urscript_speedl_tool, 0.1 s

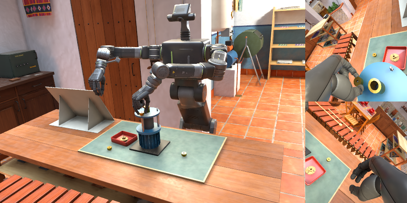R -322 403 1349, 0 100 0, -34 0 -94, 11, tips 15 34 124, 24 60 125, 6 60 125, -10 40 66, -21 39 60. L -87 448 1133, 1 100 0, 98 -1 19, 9, tips 16 -30 124, 15 -64 125, 7 -44 63, -10 -42 56, -22 -41 51. Base. Camera 1519, -2 33 94, 100 7 0

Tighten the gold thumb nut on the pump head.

speedl(in_tool([0.000, 0.000, 0.000, 0.00, 0.00, 0.00]), a=5) # right
rq_move(225) # right
set_thumb([0.000, 0.000, 0.000]) # right
set_index([0.000, 0.000, 0.000]) # right
set_middle([0.000, 0.000, 0.000]) # right
set_ring([0.000, 0.000, 0.000]) # right
set_little([0.000, 0.000, 0.000]) # right
speedl(in_tool([-0.013, -0.002, 0.000, -0.03, -0.02, 1.57]), a=5) # left
rq_move(255) # left
set_thumb([0.000, 0.000, 0.000]) # left
set_index([0.000, 0.000, 0.000]) # left
set_middle([0.000, -0.010, -0.005]) # left
set_ring([0.001, -0.013, -0.002]) # left
set_little([0.000, 0.000, 0.000]) # left
set_base([0.000, 0.000, 0.00])
